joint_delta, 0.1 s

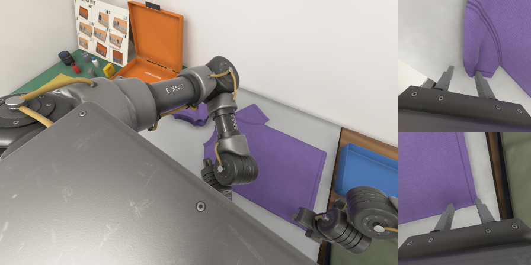R joints 74 31 -121 125 -63 -43 -5, 354 -221 35, 17 1 -99, 6 -100 0, 50. L joints 71 -2 -124 126 -74 -35 75, 239 81 34, 0 0 -100, 58 -81 0, 50. Torso joints 831. Base. Camera 105 40 711, 42 31 -86, 59 -81 0

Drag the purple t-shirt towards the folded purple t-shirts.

R508500504506484513594500 L530481475512533509427500 B500500500
